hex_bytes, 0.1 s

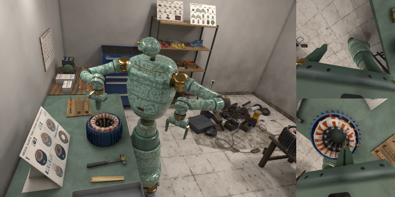R -265 734 1101, 0 100 1, -96 0 27, 3. L 251 732 899, 0 100 1, -87 -1 49, 110. Base. Camera 1772, 6 49 87, 99 -11 0

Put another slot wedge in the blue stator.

804805868800800800FFF800800800800800800000800800800
